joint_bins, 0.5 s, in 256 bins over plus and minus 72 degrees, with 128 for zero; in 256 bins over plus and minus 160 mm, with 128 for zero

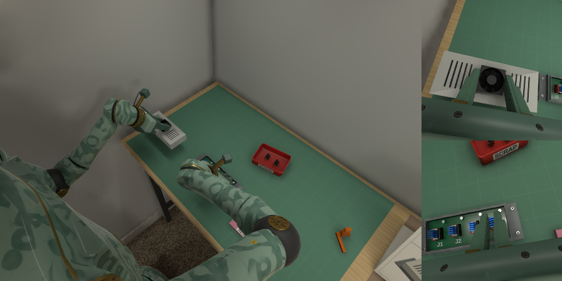R joints 72 21 -104 97 54 -92 -50, 509 -83 52, 61 -11 -79, -16 -99 1, 9. L joints 16 10 -6 110 164 95 -27, 530 225 105, 65 -12 -75, -16 -99 1, 39. Torso joints 415. Base. Camera 126 -344 832, 48 40 -78, 61 -79 -3

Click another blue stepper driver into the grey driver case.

127 128 128 127 127 129 128 0 128 128 128 128 128 128 128 67 128 128 128 128
